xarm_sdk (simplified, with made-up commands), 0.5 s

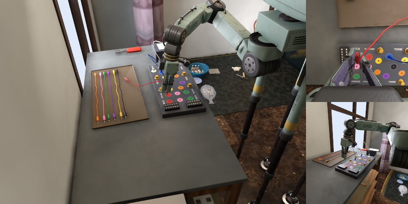R 615 -68 106, 17 0 -98, 0 -100 0, 10. Base. Camera 782 781 728, -10 -77 -63, -98 17 -5
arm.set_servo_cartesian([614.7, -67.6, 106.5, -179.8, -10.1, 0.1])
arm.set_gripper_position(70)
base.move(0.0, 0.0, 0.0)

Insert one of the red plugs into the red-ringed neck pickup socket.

arm.set_servo_cartesian([603.1, -67.6, 82.7, -179.9, -10.4, 0.1])
arm.set_gripper_position(8)
